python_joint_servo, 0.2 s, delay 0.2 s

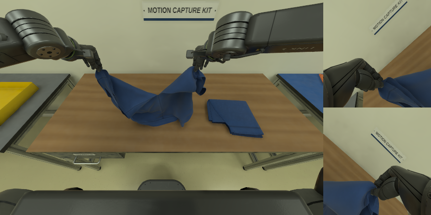R joints 137 43 -122 121 -110 63 -96, 523 -137 1199, 21 0 -98, 98 0 21, 0, tips 13 33 105, 17 45 106, 3 42 106, -10 38 102, -23 40 91. L joints 138 64 -122 121 70 -62 62, 524 254 1199, 21 1 -98, -98 0 -21, 0, tips 13 -33 106, 18 -44 106, 4 -44 106, -10 -38 102, -24 -40 92. Torso joints 777. Base. Head 0 52. Camera 129 1 1440, 62 0 -79, 0 -100 0
right.servo_j([2.397, 0.743, -2.131, 2.118, -1.925, 1.099, -1.672])
right.gripper.move(0.000)
right.move_thumb(0.013, 0.033, 0.105)
right.move_index(0.017, 0.045, 0.106)
right.move_middle(0.003, 0.042, 0.106)
right.move_ring(-0.010, 0.038, 0.102)
right.move_little(-0.023, 0.040, 0.091)
left.servo_j([2.400, 1.118, -2.135, 2.115, 1.224, -1.089, 1.081])
left.gripper.move(0.000)
left.move_thumb(0.013, -0.033, 0.106)
left.move_index(0.018, -0.044, 0.106)
left.move_middle(0.004, -0.044, 0.106)
left.move_ring(-0.010, -0.038, 0.102)
left.move_little(-0.024, -0.040, 0.092)
torso.move(0.777)
base.move(0.000, 0.000, 0.000)
head.move(0.000, 0.900)

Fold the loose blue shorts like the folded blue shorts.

right.servo_j([2.234, 0.692, -2.181, 2.019, -2.123, 1.002, -1.601])
right.move_thumb(0.017, 0.065, 0.087)
right.move_index(0.016, 0.025, 0.097)
right.move_middle(0.004, 0.030, 0.100)
left.servo_j([2.222, 1.050, -2.165, 2.018, 1.032, -0.944, 1.178])
left.move_thumb(0.018, -0.070, 0.086)
left.move_index(0.015, -0.022, 0.096)
left.move_middle(0.004, -0.034, 0.101)
left.move_ring(-0.010, -0.039, 0.103)
left.move_little(-0.023, -0.041, 0.092)
head.move(-0.002, 0.900)
